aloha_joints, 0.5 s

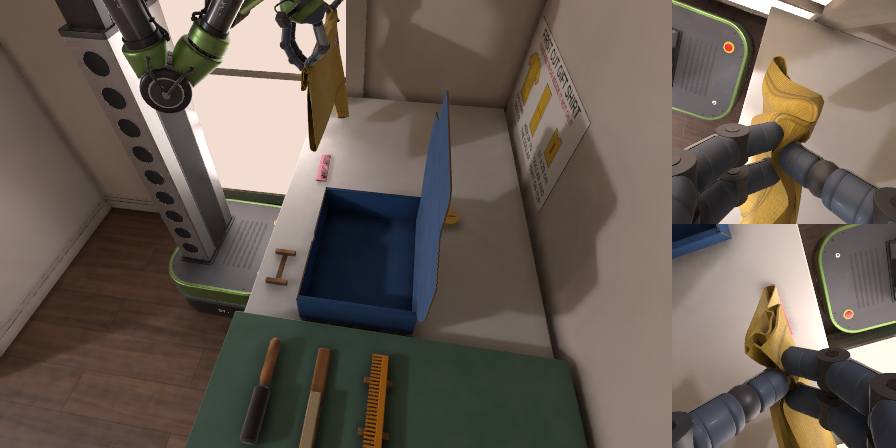R joints -26 0 142 -23 -106 -157, 401 -109 326, -1 0 -100, -98 18 1, 0, tips 0 -6 141, 12 7 144, -12 7 144. L joints -10 -5 147 -15 -104 -165, 393 196 326, -1 0 -100, 97 25 -1, 0, tips 0 6 142, 12 -9 145, -12 -8 145. Torso joints 739. Base. Camera 625 -883 730, -14 63 -76, 98 19 -2
[-0.168, -0.084, 2.560, -0.269, -1.820, -2.878, 0.00, 0.000, 0.006, 0.142, 0.012, -0.009, 0.145, -0.012, -0.008, 0.145, -0.458, -0.003, 2.471, -0.406, -1.855, -2.746, 0.00, 0.000, -0.006, 0.141, 0.012, 0.007, 0.144, -0.012, 0.007, 0.144, 0.739, 0.000, 0.000, 0.000]

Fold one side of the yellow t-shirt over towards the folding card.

[-0.167, -0.077, 2.559, -0.271, -1.906, -2.887, 0.00, 0.000, -0.011, 0.132, 0.012, 0.007, 0.138, -0.012, 0.007, 0.137, -0.466, -0.011, 2.478, -0.404, -1.901, -2.736, 0.00, 0.000, 0.009, 0.133, 0.012, -0.007, 0.137, -0.012, -0.007, 0.137, 0.739, 0.000, 0.000, 0.000]
